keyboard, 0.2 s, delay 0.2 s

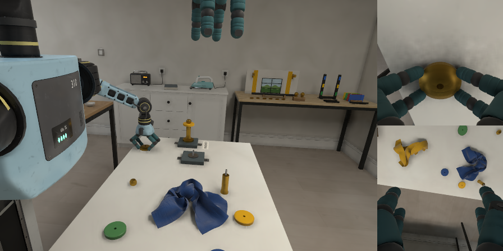R 35 -27 366, 0 100 0, -8 0 100, 112, tips 19 -66 131, 19 66 131, -19 66 131, -19 -66 131. L -200 477 1029, 0 100 0, 96 0 -27, 39, tips 19 27 112, 19 -28 114, -19 -28 113, -19 28 113. Base. Camera 475, 1 32 95, 100 -3 0

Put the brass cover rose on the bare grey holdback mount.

L> d7 r5 s3 q1 x20 thumb 0 2 2 index 0 -2 2 middle 0 -3 3 ring 0 2 3
